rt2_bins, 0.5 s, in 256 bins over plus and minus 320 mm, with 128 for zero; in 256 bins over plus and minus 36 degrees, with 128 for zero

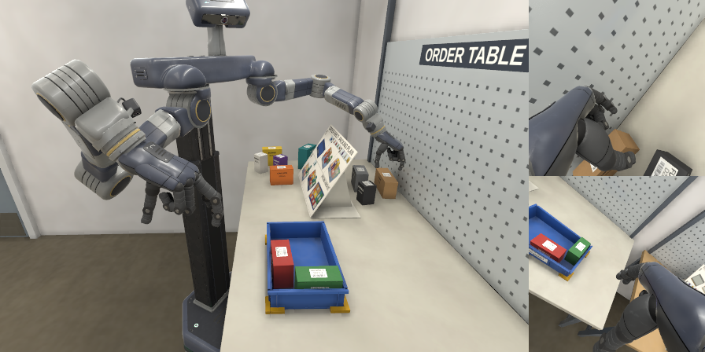R 361 -540 1170, 0 0 -100, 87 50 0, 96, tips 15 -12 123, 23 106 124, 6 106 125, -10 40 67, -22 39 60. L 594 311 1006, 0 0 -100, -99 -16 0, 45, tips 15 -5 124, 15 -87 125, 6 -43 74, -10 -40 66, -22 -39 60. Base. Camera 693 -823 1421, -47 79 -40, 87 50 -2

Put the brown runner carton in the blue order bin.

0 128 128 128 128 128 128 0 128 128 128 128 128 128 128 128 128 128 128 128 128 128 128 121 172 114 129 127 169 135 128 128 128 128 128 128 128 128 128 128 128 128 128 128 128 128 128 128
